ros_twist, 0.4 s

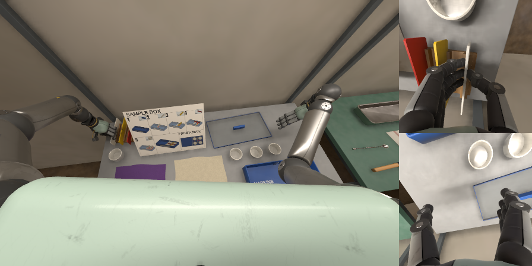R 537 -509 183, 0 0 -100, 0 100 0, 126, tips 0 -75 145, 23 74 147, 0 74 147, -23 74 147. L 497 570 58, 2 -13 -99, -11 99 -13, 0, tips 0 9 144, 23 -7 146, 0 -7 146, -23 -7 146. Base. Camera 120 3 822, 47 1 -88, 3 -100 0

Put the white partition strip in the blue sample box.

right_twist: {linear: {x: 0.000, y: 0.000, z: 0.000}, angular: {x: 0.00, y: 0.00, z: 0.00}}
right_gripper: {position: 0.126}
right_thumb: {thumb_x: 0.000, thumb_y: 0.000, thumb_z: 0.000}
right_index: {index_x: 0.000, index_y: 0.000, index_z: 0.000}
right_middle: {middle_x: 0.000, middle_y: 0.000, middle_z: 0.000}
right_ring: {ring_x: 0.000, ring_y: 0.000, ring_z: 0.000}
left_twist: {linear: {x: 0.001, y: -0.001, z: 0.067}, angular: {x: 0.00, y: 0.00, z: 0.00}}
left_gripper: {position: 0.000}
left_thumb: {thumb_x: 0.000, thumb_y: 0.002, thumb_z: 0.003}
left_index: {index_x: 0.000, index_y: 0.000, index_z: 0.000}
left_middle: {middle_x: 0.000, middle_y: 0.004, middle_z: 0.001}
left_ring: {ring_x: 0.000, ring_y: 0.000, ring_z: 0.000}
cmd_vel: {linear: {x: 0.000, y: 0.000}, angular: {z: 0.000}}
